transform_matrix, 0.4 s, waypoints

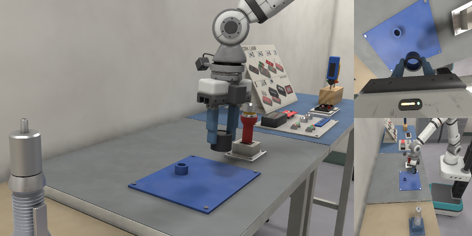R 428 333 904, 0 1 -100, -11 -99 -1, 44. Camera -62 930 1121, 71 -67 -23, -68 -73 4
matrix: 0.994 -0.113 0.001 0.428 -0.113 -0.994 0.011 0.333 0.000 -0.011 -1.000 0.904; gripper: 0.044

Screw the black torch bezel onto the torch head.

matrix: 0.994 -0.113 0.001 0.464 -0.113 -0.994 0.008 0.202 0.000 -0.008 -1.000 0.983; gripper: 0.035
